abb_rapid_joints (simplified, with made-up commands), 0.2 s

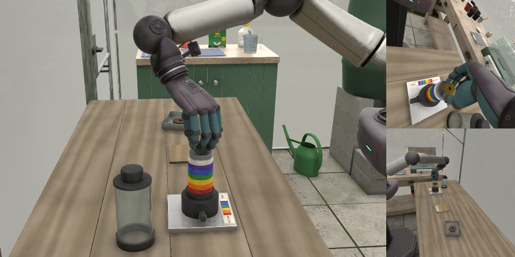R joints 13 61 61 65 -17 92 -111, 519 202 167, 1 -1 -100, -86 51 -1, 23, tips 14 28 124, 22 65 125, 4 65 125, -12 59 122, -28 61 109. Torso joints 737. Base. Camera 424 1017 499, 13 -93 -35, -99 -13 0
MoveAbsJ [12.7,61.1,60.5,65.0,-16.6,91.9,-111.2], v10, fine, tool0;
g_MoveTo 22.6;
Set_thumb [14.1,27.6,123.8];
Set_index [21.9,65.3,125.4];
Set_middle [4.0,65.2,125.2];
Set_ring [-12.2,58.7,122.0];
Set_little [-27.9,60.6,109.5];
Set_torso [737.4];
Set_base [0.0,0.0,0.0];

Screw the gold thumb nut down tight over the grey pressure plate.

MoveAbsJ [23.2,52.3,58.7,81.4,-6.5,64.3,-86.6], v400, fine, tool0;
g_MoveTo 7.4;
Set_thumb [16.6,38.1,121.3];
Set_index [20.9,57.8,123.9];
Set_middle [4.1,61.6,124.3];
Set_ring [-12.2,59.1,122.0];
Set_little [-27.8,60.5,109.5];
Set_base [0.0,-0.1,0.0];
